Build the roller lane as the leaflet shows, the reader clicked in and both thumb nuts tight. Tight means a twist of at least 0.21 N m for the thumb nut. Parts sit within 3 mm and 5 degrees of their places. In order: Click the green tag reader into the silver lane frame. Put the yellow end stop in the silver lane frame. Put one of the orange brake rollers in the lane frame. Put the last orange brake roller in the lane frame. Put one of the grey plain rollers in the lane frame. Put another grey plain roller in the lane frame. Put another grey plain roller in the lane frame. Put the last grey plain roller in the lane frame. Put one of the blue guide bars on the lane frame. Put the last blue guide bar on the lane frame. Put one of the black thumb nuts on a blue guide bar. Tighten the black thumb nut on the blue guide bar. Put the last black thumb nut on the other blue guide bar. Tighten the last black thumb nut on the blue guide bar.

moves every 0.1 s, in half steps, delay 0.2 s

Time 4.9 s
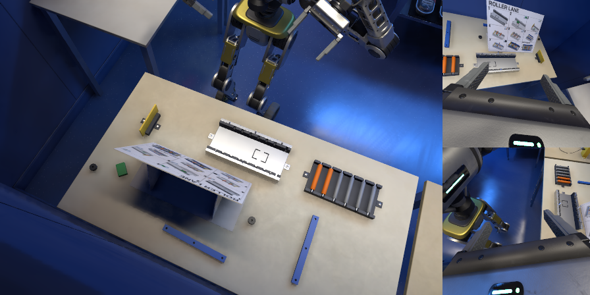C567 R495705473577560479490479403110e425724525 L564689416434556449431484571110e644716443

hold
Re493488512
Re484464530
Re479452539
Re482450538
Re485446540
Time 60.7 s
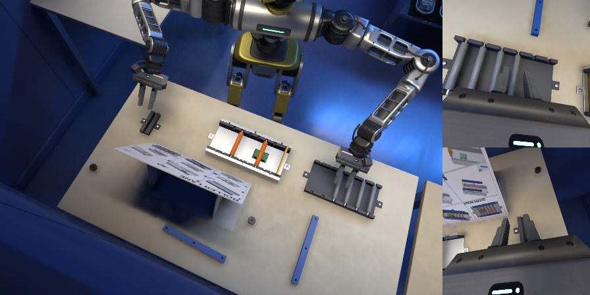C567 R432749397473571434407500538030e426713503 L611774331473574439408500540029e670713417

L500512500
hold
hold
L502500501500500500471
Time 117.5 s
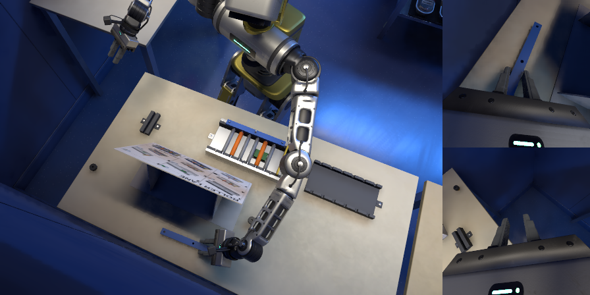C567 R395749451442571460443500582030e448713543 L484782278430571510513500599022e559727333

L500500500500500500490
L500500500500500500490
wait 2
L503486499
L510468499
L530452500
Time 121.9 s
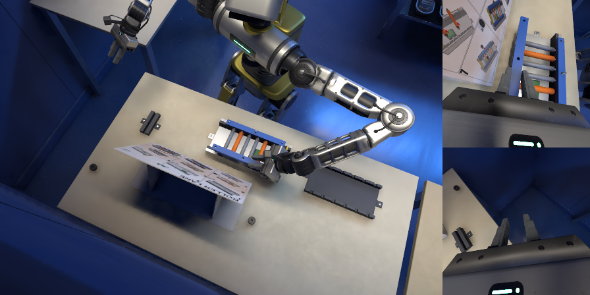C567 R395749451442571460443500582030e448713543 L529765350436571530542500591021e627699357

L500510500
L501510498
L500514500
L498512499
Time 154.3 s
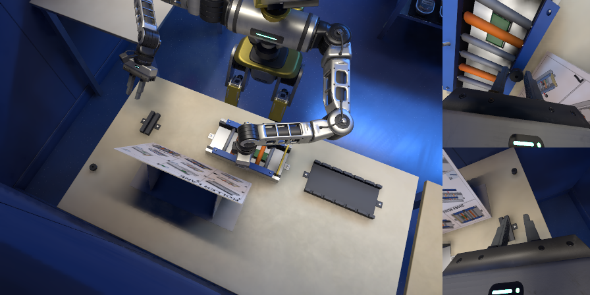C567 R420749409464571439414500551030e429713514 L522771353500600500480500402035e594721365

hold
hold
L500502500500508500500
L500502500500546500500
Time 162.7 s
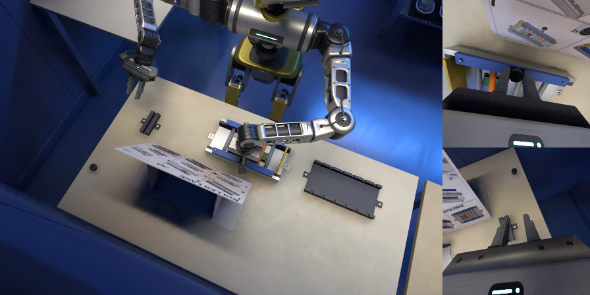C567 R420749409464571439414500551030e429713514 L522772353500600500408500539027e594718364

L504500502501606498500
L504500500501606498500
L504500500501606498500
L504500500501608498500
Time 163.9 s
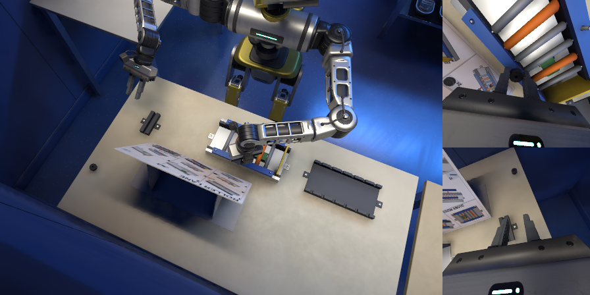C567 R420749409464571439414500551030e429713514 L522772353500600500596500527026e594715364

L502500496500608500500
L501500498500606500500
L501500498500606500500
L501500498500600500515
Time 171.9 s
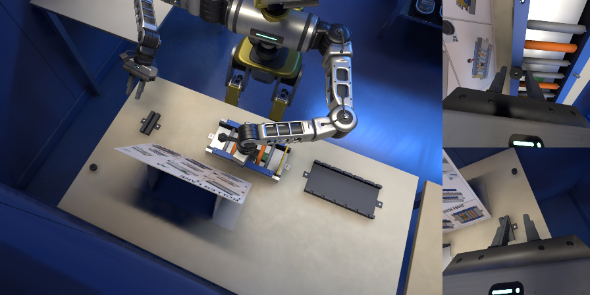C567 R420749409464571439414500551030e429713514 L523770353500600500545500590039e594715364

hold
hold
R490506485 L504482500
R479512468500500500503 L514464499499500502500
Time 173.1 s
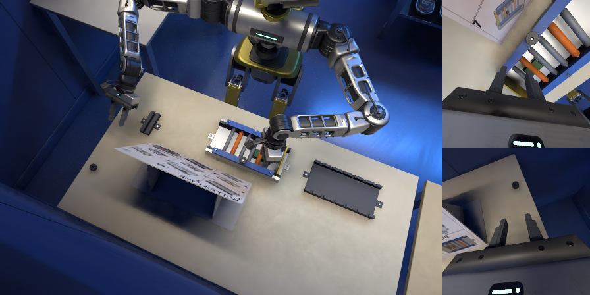C567 R403759383463570439414499551037e421707490 L542761350488599489491510599039e617712366

R446528423e503490411 L559490489491470516500
R447528421499500502500 L559490489490468515500
R452528426 L559490489490468515500
R455524432497500501503 L559490489490468515500
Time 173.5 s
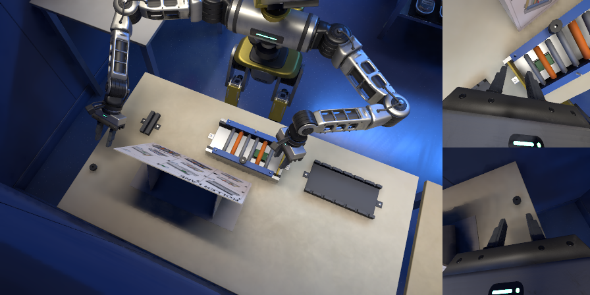C567 R391766366464570439414500551041e420705471 L555759347480596478466515593039e634712373

R464518449 L561490488490468515500
R474512463 L561488488490468515500
R485504481 L561488488490468515500
R496500495 L561490488490470515500
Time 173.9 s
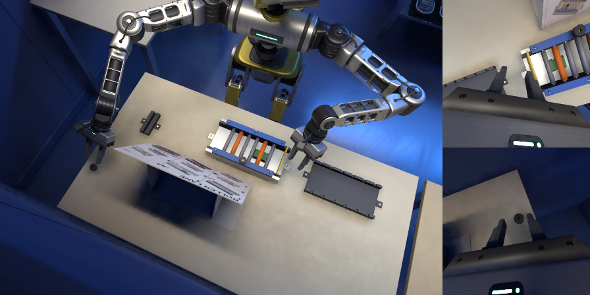C567 R383771353464570438414500551044e424708453 L569756345477591465442516580039e649712383

R499500502 L563490489490468515500
L562490491490468515500
L561488488490468515500
L561488488490468515500
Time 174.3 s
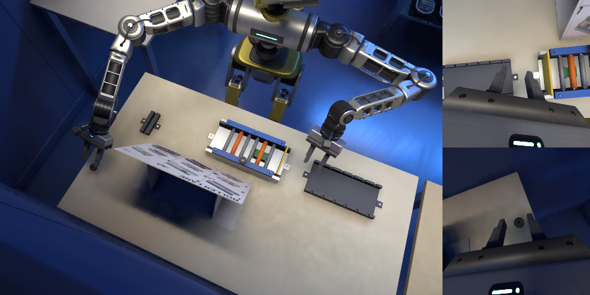C567 R382771351464569438414500551044e425710450 L581754342476585453425514564039e660710396

L563488489490468515500
L563488489490468515500
L560490490490470515500
L558490490490472515500
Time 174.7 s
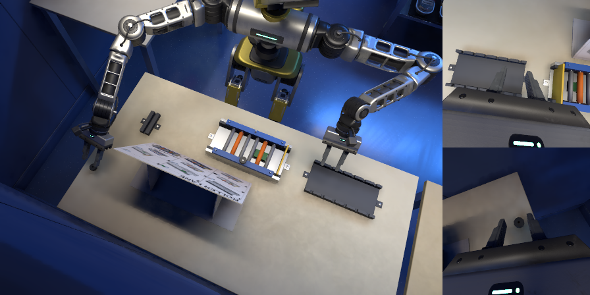C567 R382771351464569438414500551044e425710450 L596751340480577440409508540039e667707410

L545492493492478511500
L531496494494484506500
L515498497
hold
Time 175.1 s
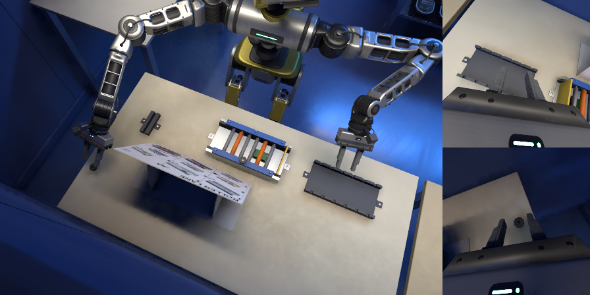C567 R382771352464569438414500551044e425710450 L608749338486571431402501521039e671704421

L500500500500500500500
L500500500
R498502499
R496514495
R494528490
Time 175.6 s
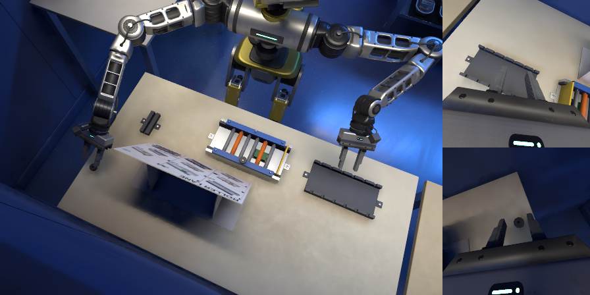C567 R382771352464569438414500551044e425710450 L609749338487571430402500519039e671704422

R492538489
R494540490501500503500
R496532495
R498522499
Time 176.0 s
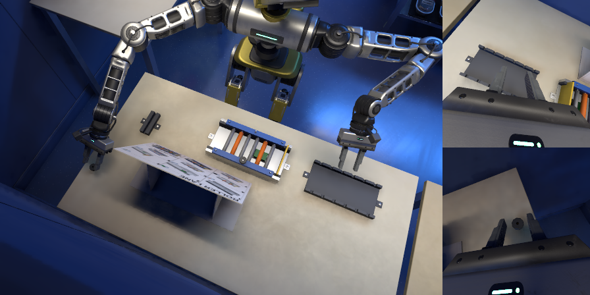C567 R380778350463570438414500551044e427713446 L609749337487571430402500519039e671704422

R500512500
hold
hold
R500500500500500500460
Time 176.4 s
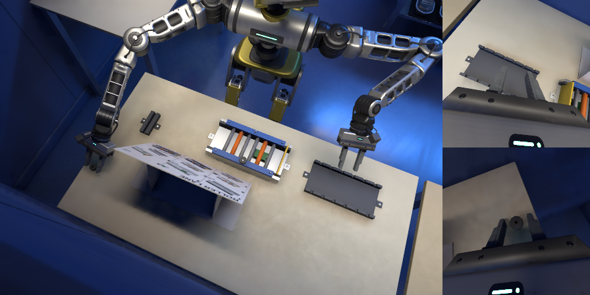C567 R380782349463569438414499551044e428716444 L609749338487571430402500519039e671704422

R500500500500500500460
R500500500500500500467
hold
R500498500
R500484500
R499468502
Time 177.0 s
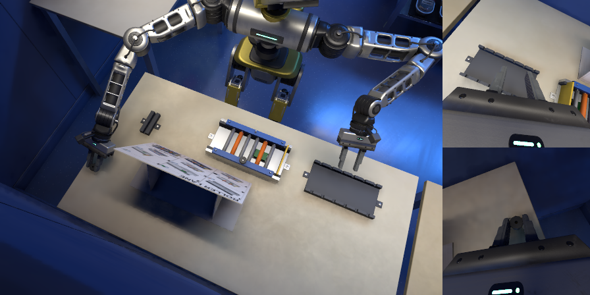C567 R380782349463569438414499551027e428716444 L609749338487571430402500519039e671704422

R502450505
R504434514
R513426534501496498500e476450557 Le500502500
R523430558501490498500
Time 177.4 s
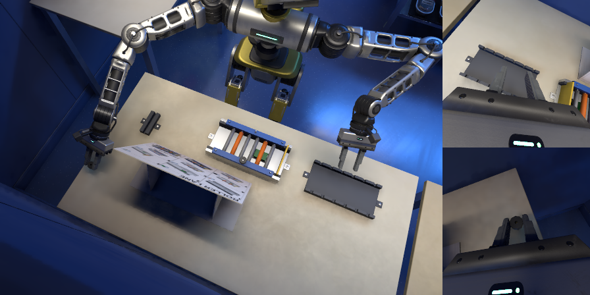C567 R380775350463569438414499551027e427713446 L609749337487571430402500519039e671704422

R532450579500482500500
R538472589500476500500
R549488590500474500500
R560498585501472498500
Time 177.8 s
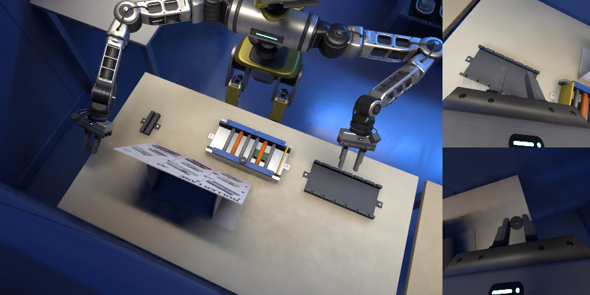C567 R385761362467569436411499545027e421704464 L609749337487571430402500519039e671704422

R578500570501472498500
R594502554500472500500
R604502539500472500500
R608502527501472498500
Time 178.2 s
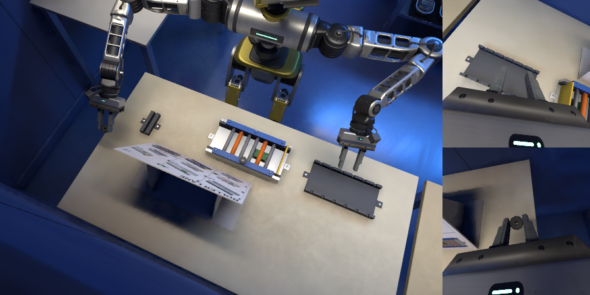C567 R395759378479569431404499529027e420706488 L609749338487571430402500519039e671704422

R611502517501472498500
R613502509500472500500
R613502502500472500500
R612502500501472498500
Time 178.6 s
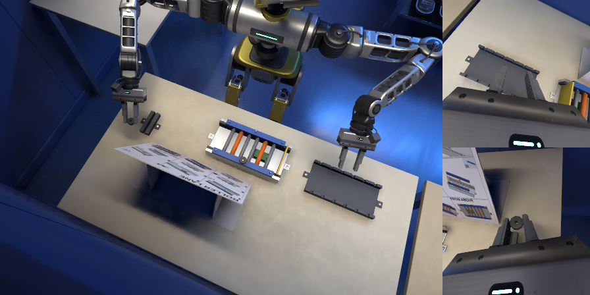C567 R418759386494569428400499508027e422708497 L609749338487571430402500519039e671704422

R611502497501472498500
R612500495500472500500
R612500495500472500500e491486454 Le499500502
R610500494500472500500e492484448
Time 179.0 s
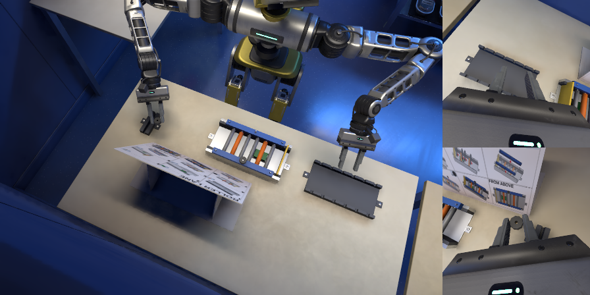C567 R446759387511570429401499485027e422708494 L609749338487571430402500519039e671704422

R610500494498472499500e494486440
R610500494501474498500
R610498494501474498500
R611500497500472500500
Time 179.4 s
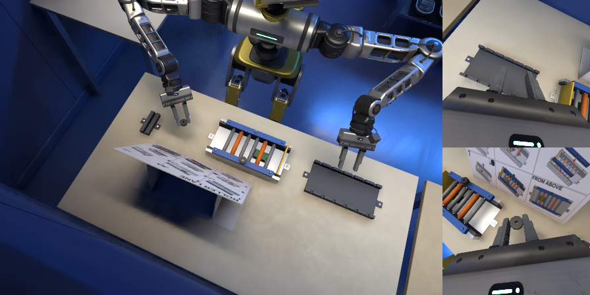C567 R471760385526569432407499464027e420705482 L609749338487571431402500519039e671705422

R609500496500472500500
R609500496500472500500
R609500496500474500500e526494402
R609500496498474499500e535496403
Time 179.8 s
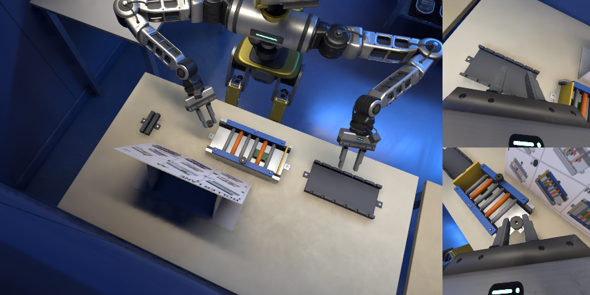C567 R493759385537570439415499448027e421704463 L609749338487571430402500519039e671705422

R609500496498472499500e546500404
R607502497501474498500e552506410
R595506497501480498500e552510421
R576514498500486500500e545518438
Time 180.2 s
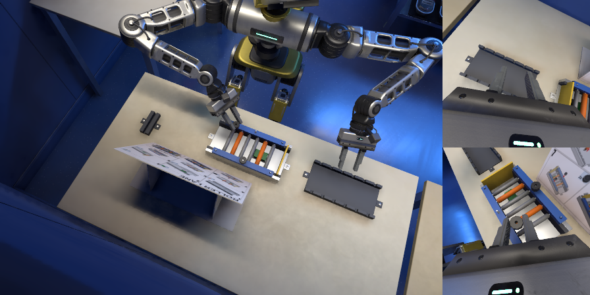C567 R517760384549569447428499431027e429703441 L609749338487571430402500519039e671705422

R545522497e527526463
R516528500e512524486
R502518501
hold
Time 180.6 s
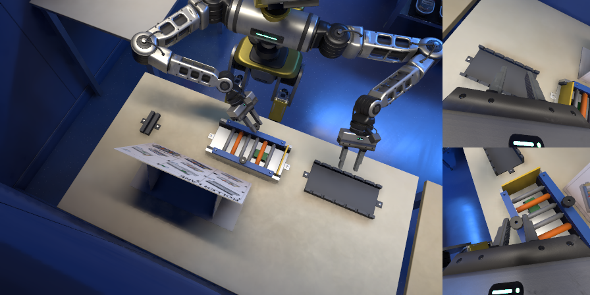C567 R537763383556570455438499422027e439707427 L609749337487571430402500519039e671705422

hold
R498500499
R498502499
R498502499
R498506499
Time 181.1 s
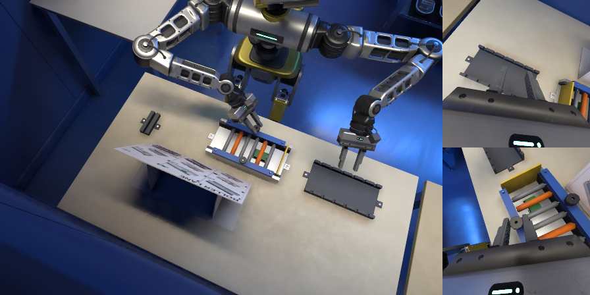C567 R537765383556569455438500422027e439709427 L609749338487571430402500519039e671705422

R500508500
R500510500
R500512500
R500512500
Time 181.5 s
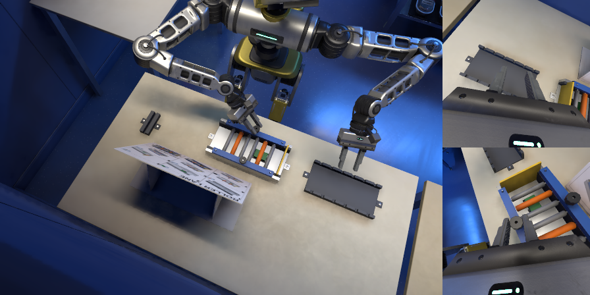C567 R537766383556569455438499422027e439710427 L609749338487571430402500519039e671705422

R500510500
R500510500
hold
hold
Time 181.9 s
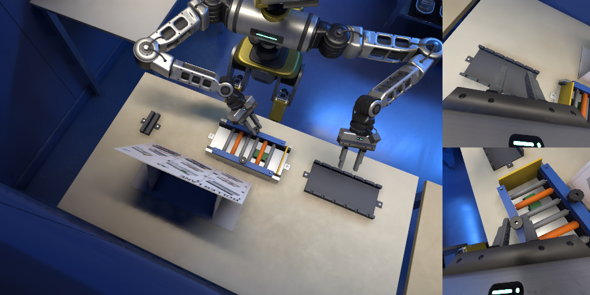C567 R537769383556569455438500422027e439712427 L609749338487571430402500519039e671705422

R500502500500500500515
R500500500501500503512
R500500500509500512500
R499502502518500521500
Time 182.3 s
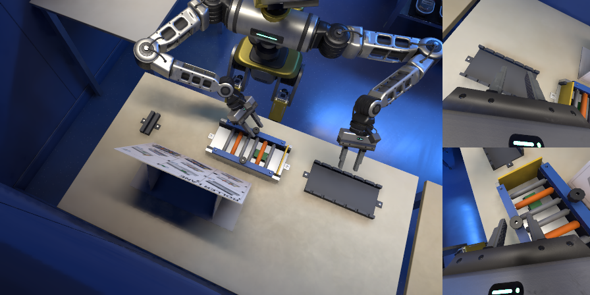C567 R537769383556569455438499422042e439712427 L609749338487571430402500519039e671705422

R497504501522500526500e546434461
R497504501521500528500
R496504503521500528500
R496504503521500528500
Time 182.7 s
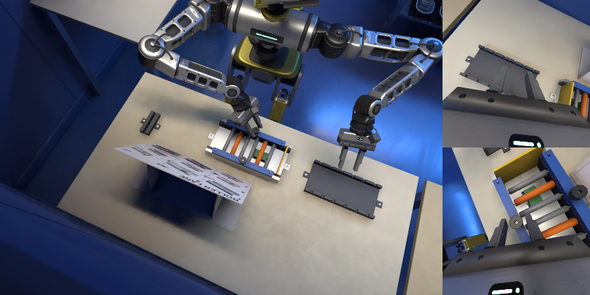C567 R537770383546581463438500422039e445703421 L609749337487571430402500519039e671705422

R499502502522500526500
R499502502522502526500
R499504502521502528500
R499504502521500528500
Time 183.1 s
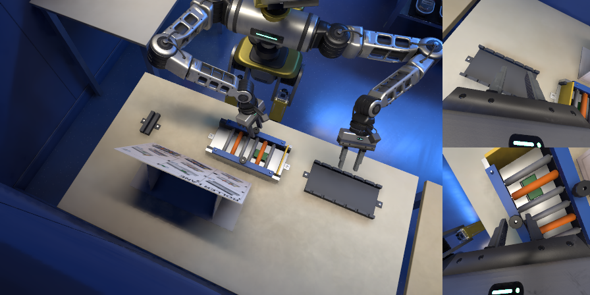C567 R536771383525595480438500422039e456694415 L609749338487571430402500519039e671705422

R499504502521500528500
R497504501521492525496
R499502502512456516500
R499500502502416505500e509506496
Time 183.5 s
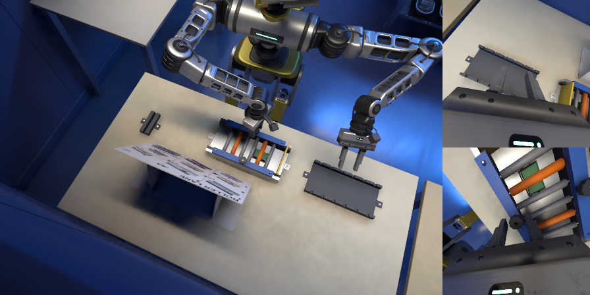C567 R536771384507600494437500422039e468692409 L609749338487571430402500519039e671705422

R498500499499398502500
R498500499500396500500
R500500500500396500500
R500500500498396499500
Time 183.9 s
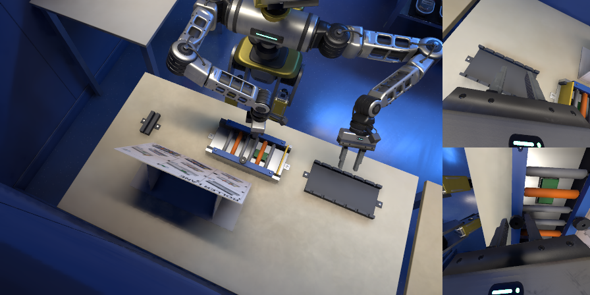C567 R536771384500600500486500401035e471694408 L609749338487571430402500519039e671705422

R500500500498394499500e498508499
R500500500500394500500
R502500501500396500500
R500500500500396500500
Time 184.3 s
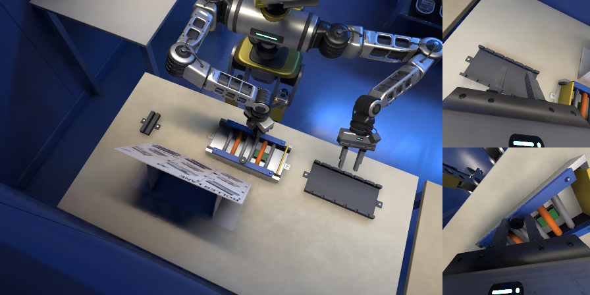C567 R535771384500600500562500421035e470696408 L609749337487571430402500519039e671705422

R500500500500396500500
R500500500499396502500
R500500500499396502500e500500500
R500502500500394500500
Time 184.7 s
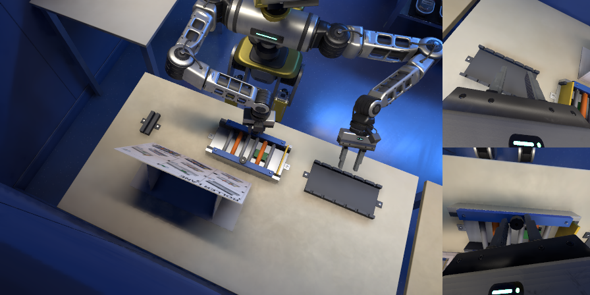C567 R536771384500600500599500489035e469699407 L609749338487571430402500519039e671705422

R500500500500394500500
R500500500500404500500
R500500500500440500500
hold
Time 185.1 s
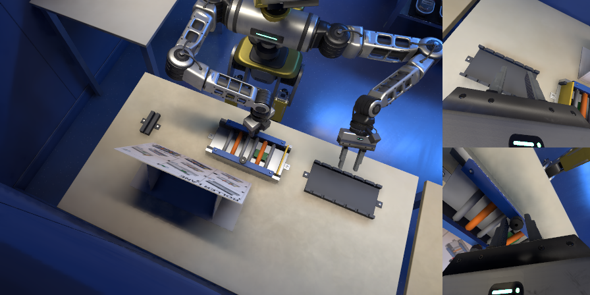C567 R536771384500600500576500565035e469700407 L609749338487571430402500519039e671705422

hold
hold
R500500500500500500465
hold
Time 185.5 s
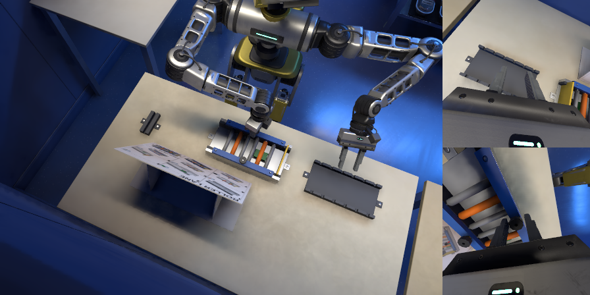C567 R536771384500600500557500582035e469700407 L609749338487571430402500519039e671705422

hold
hold
R500500500500524500500
R500500500500568500500
R500500500500596500500e504488500
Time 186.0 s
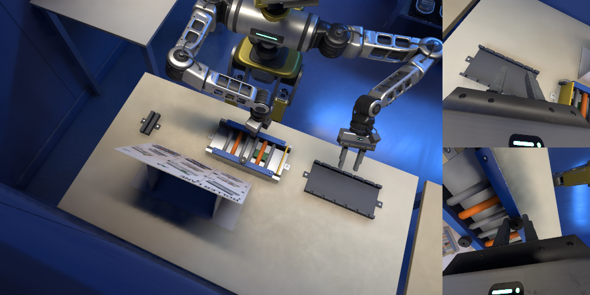C567 R536771384500600500557500582026e469700407 L609749338487571430402500519039e671705422

R500500500500604500500
R500500500500606500500
R498500499500608500500
R498500499500608500500
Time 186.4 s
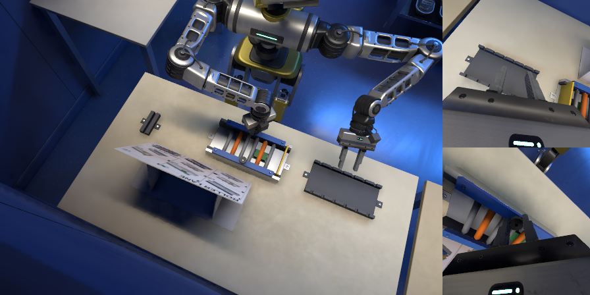C567 R536771384500600500595500532026e470699408 L609749338487571430402500519039e671705422

R498500499500606500500
R498500499501606498500
R498500499501606498500e502488501
R496500498500606500500
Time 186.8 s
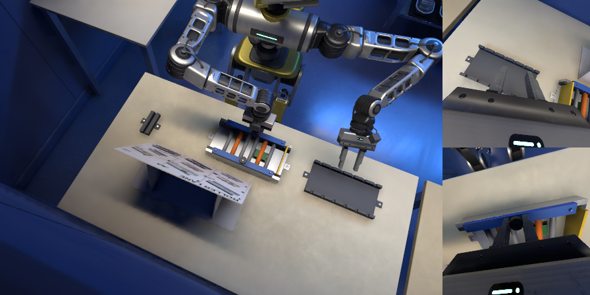C567 R536771384500600500588500453026e470697407 L609749338487571430402500519039e671705422

R496500500500608500500
R496500500500608500500
R496500500502606501500
R495500502502606501500e506484501
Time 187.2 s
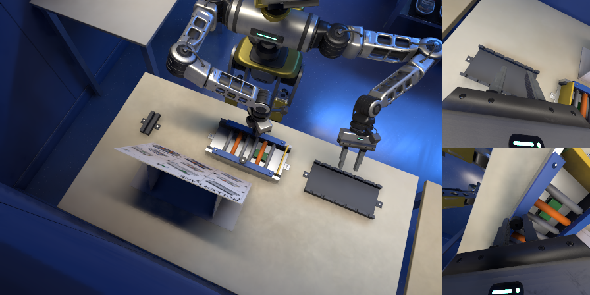C567 R536772384500600500526500403026e471695408 L609749337487571430402500519039e671705422

R496500503500606500500
R496500503502606501500
R496500503502606501500
R496500503502606501500
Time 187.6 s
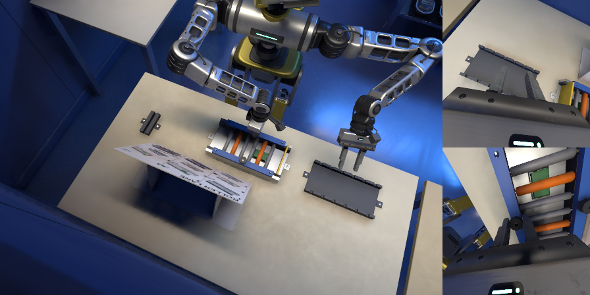C567 R536772383500600499457500410026e472692408 L609749337487571431402500519039e671705422

R496500503503606499500e505482503
R498500504501608498500
R498500504500608500500
R498500504501606498500
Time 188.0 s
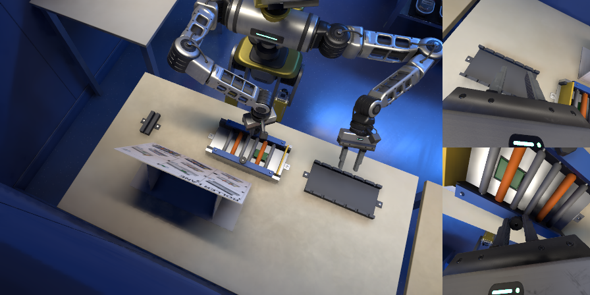C567 R536772383500600500405500470026e473689408 L609749337487571431402500519039e671705422

R498500504501606498500
R500500504501606498500
R500500504501606498500
R501500503501606498500e518474505
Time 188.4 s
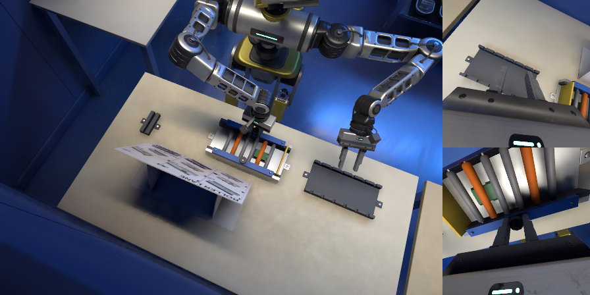C567 R536772383500600500413500549026e475686409 L609749337487571431402500519039e671705422

R501500503501606498500
R501500503500582500515
R501500503500538500509
hold
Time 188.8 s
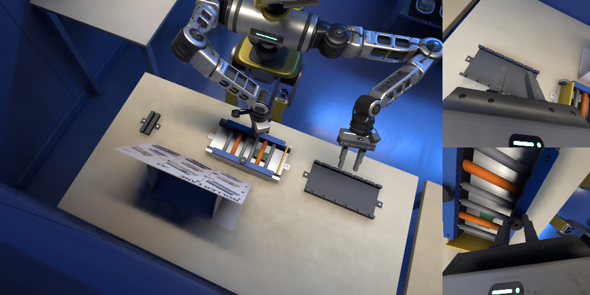C567 R535772384500600500486500599026e478680410 L609749338487571430402500519039e671705422

hold
R501500498500476500500
R501500498500432500500
R498500499500402500500
